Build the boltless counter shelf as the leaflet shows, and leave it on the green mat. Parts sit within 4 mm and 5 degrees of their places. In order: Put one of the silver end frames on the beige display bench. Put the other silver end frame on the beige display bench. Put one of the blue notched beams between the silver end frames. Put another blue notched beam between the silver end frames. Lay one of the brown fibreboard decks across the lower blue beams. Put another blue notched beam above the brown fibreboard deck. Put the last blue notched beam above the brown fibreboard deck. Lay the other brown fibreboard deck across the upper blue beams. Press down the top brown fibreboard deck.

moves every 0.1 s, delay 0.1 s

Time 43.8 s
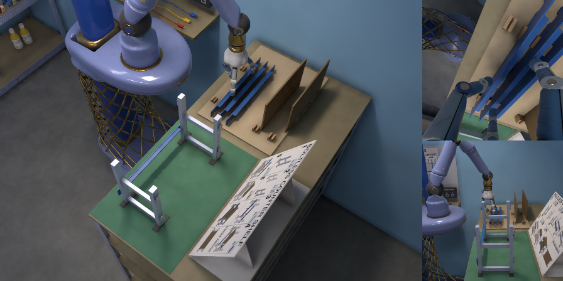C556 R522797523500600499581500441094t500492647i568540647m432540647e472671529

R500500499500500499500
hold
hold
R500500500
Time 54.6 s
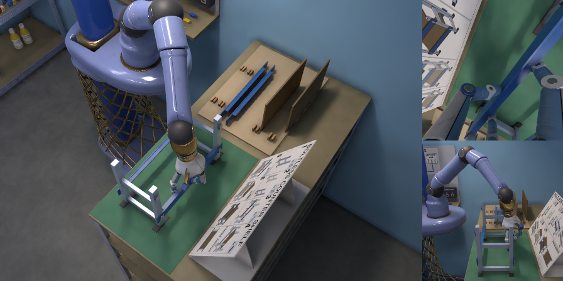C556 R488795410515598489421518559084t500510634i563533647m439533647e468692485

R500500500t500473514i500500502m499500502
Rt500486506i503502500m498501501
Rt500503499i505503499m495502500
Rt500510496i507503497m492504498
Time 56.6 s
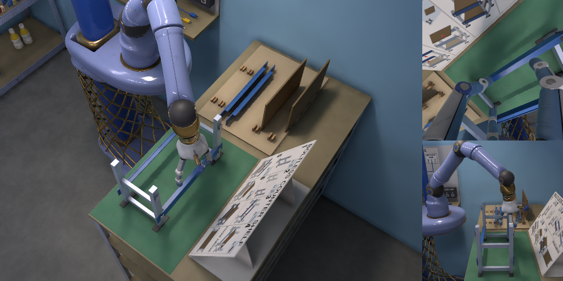C556 R490774416513599497402514517094t500492647i568539647m432539647e463683492

R525451527501468504500
R528457531500467503500
R530464534500466503500
R532474538500465504500
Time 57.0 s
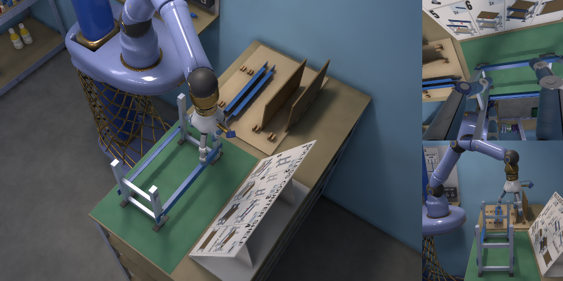C556 R500754428508600502405508470094t500492647i568539647m432539647e463678500

R534484541499465504500
R534494545498465503500
R534502547498465502500
R535510548498466501500
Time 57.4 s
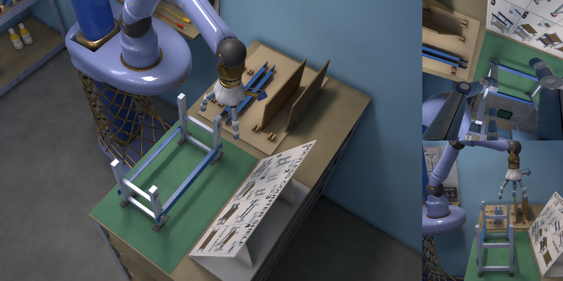C556 R514746445502600502431503427094t500492647i568539647m432539647e465674508

R535515549498467501500
R535518549497467501500
R535518549497467501500
R535518549497466500500
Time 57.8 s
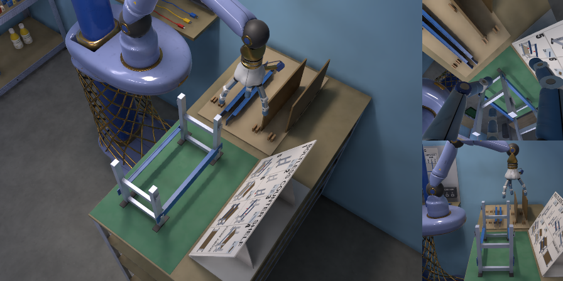C556 R528752465499600498474498403094t500492647i568539647m432539647e467672516

R535517548497466499500
R536516547497466499500
R536515545496466499500
R535513541497466498500
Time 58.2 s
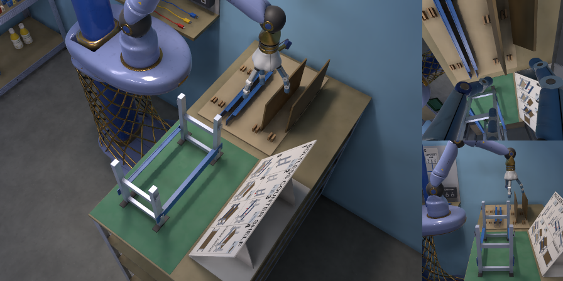C556 R543759484501600493523493403094t500492647i568539647m432539647e472673521

R531512537497467498500
R525512527498471498500
R518511519498475498500
R511509510499481498500
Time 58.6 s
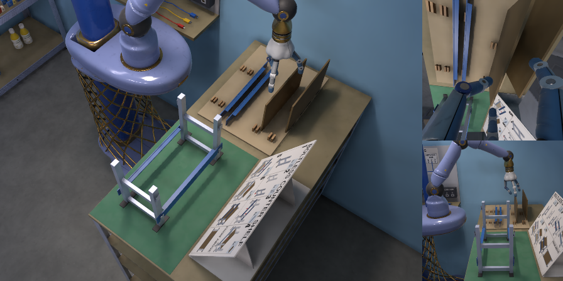C556 R557765499507599490565488425094t500492647i568539647m432539647e478676523

R506506505499487498500
R503503501500493499500
R501501500
hold
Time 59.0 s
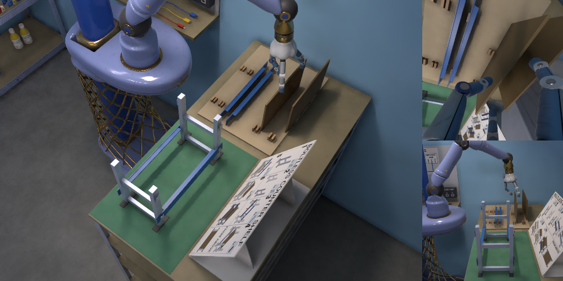C556 R561768502511599490579486440094t500492647i568539647m432539647e480677523

R499500500
Ri498499499m503498499
hold
Ri497499499m504498499
Ri495498500m503498500
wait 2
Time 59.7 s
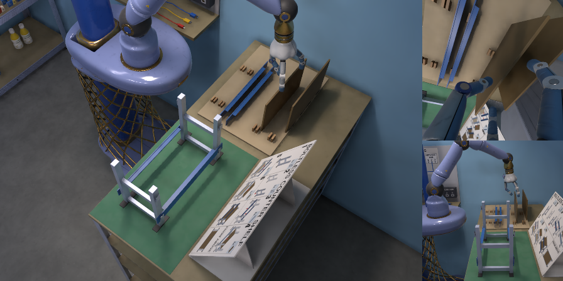C556 R560768502511599491579486440087t500492647i563537647m437536646e479677522

Rm501499500
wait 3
R501504498504500504500
R503510497507500509500
R504516496507500508500
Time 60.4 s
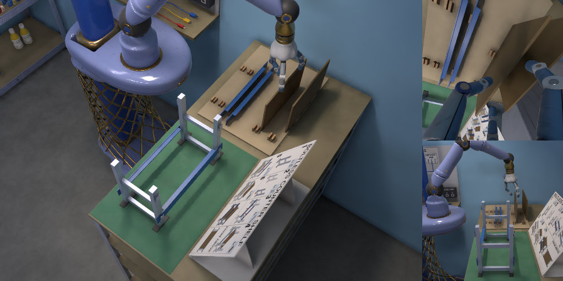C556 R560769502507600494579491440084t500492647i562536647m439535646e481678521

R502519499504500505500e512514488
R499519500
R499519500
R498517501
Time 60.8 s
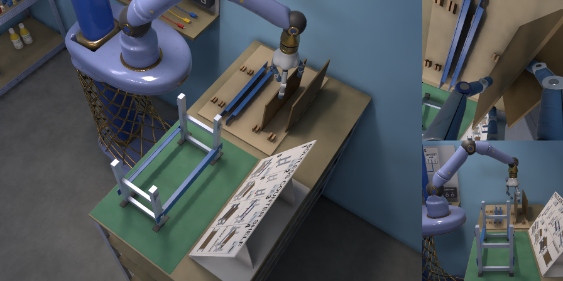C556 R561777501500600499580500439084t500492647i562536647m439535646e487684517

R498512502
R498506501
hold
hold
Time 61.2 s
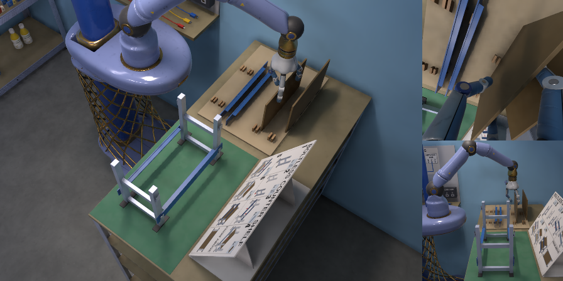C556 R560781502500600499580499439084t500492647i562536647m439535646e488685516

hold
R500500500t500517489
hold
Rt500516489
Rt500515487
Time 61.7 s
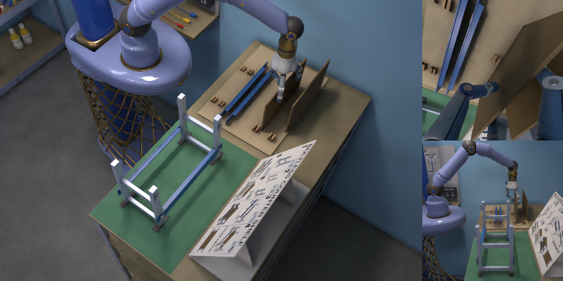C556 R560781502500600499580499439083t500506638i562536647m439535646e488685516

Rt500514486
Rt500511487
Rt500510486i500499500
Rt500511484i500497500m500498501
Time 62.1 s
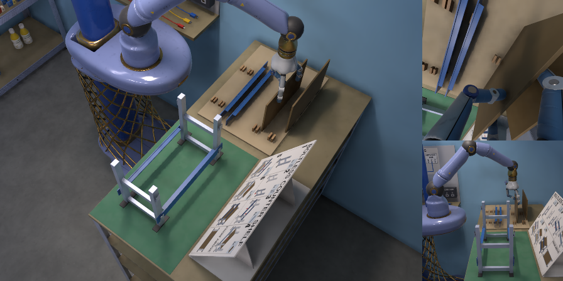C556 R560781502500600499580499439092t500518627i561537647m438537646e488685516

Rt500510484i500495500m501496502
Rt500508490i499492500m501492502
Rt500506493i498489501m503489503
Rt500505494i496488502m505488503
R500498500
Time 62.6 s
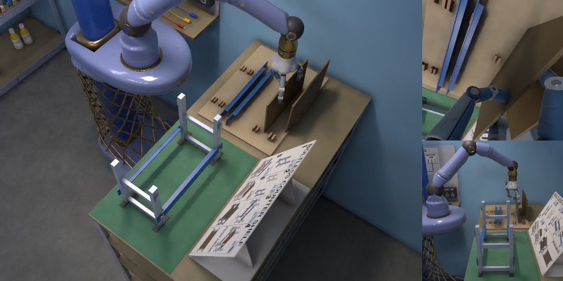C556 R560781502500600499580499439095t500520624i562539646m438539646e488685516

R500490500
R499481500501501500500
R498477498503507502500
R495476496505515505500
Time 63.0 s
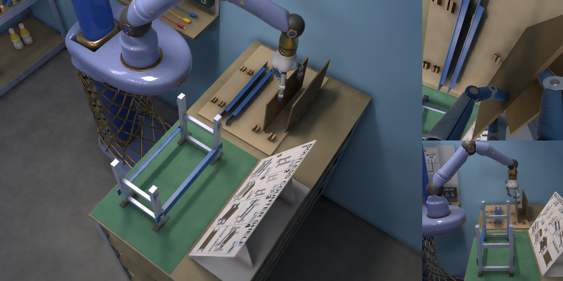C556 R560778502500600499579499439091t500518625i561537646m439537648e487684517

R487473489509524508500
R477468483512531510500
R467465476514534510500
R462464473516535508500
